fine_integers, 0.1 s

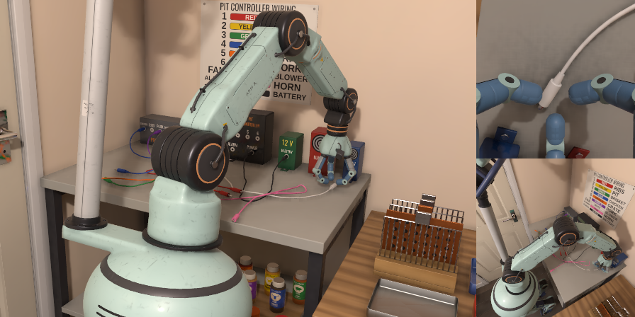R 528 -159 18, 0 1 -100, 13 99 1, 27, tips 0 -21 133, 19 10 133, -18 10 133. Base. Camera -882 -491 529, 87 39 -30, 42 -90 4
52824,-15861,1829,2062,31344,103,2666,0,-2147,13308,1863,1048,13296,-1848,1029,13298,0,0,0

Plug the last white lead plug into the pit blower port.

52632,-15806,529,1789,31362,103,2703,0,-2143,13308,1897,1057,13307,-1845,1020,13303,3,-19,0
